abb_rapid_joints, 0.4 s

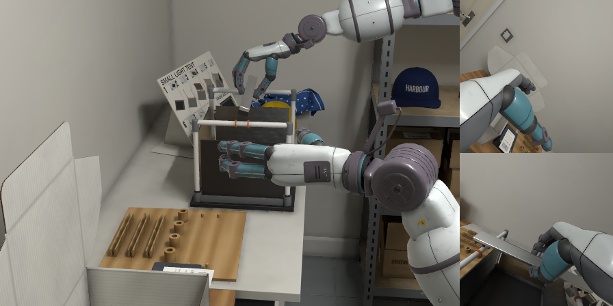R joints 79 96 -83 90 110 -20 -9, 611 -745 1089, 33 12 -94, 94 -15 31, 23, tips 22 35 153, 34 78 154, 9 79 154. L joints 26 21 -3 133 40 -58 87, 633 106 1259, 38 -92 -9, -92 -39 6, 119, tips 21 13 152, 30 -130 154, 6 -130 154. Torso joints 547. Base. Camera 723 1174 1685, -3 -92 -38, -100 3 -1
T_ROB_R: MoveAbsJ [79.2,96.5,-82.7,90.1,109.8,-20.1,-9.1], vmax, fine, tool0;
T_ROB_R: g_MoveTo 22.7;
T_ROB_R: Set_thumb [21.6,35.4,152.8];
T_ROB_R: Set_index [33.9,78.2,154.4];
T_ROB_R: Set_middle [8.6,78.7,154.1];
T_ROB_L: MoveAbsJ [26.3,21.1,-2.9,133.3,39.6,-58.3,87.0], vmax, fine, tool0;
T_ROB_L: g_MoveTo 119.0;
T_ROB_L: Set_thumb [21.4,13.5,151.9];
T_ROB_L: Set_index [29.9,-129.6,153.6];
T_ROB_L: Set_middle [5.8,-130.1,154.5];
Set_torso [547.0];
Set_base [0.0,0.0,0.0];

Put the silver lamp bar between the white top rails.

T_ROB_R: MoveAbsJ [77.3,96.0,-82.8,90.5,104.7,-17.4,-4.0], vmax, fine, tool0;
T_ROB_R: g_MoveTo 8.2;
T_ROB_R: Set_thumb [23.5,52.2,148.1];
T_ROB_R: Set_index [32.6,69.5,151.7];
T_ROB_R: Set_middle [8.6,71.2,151.3];
T_ROB_L: Set_thumb [21.3,13.5,151.9];
Set_base [-0.1,0.0,0.0];
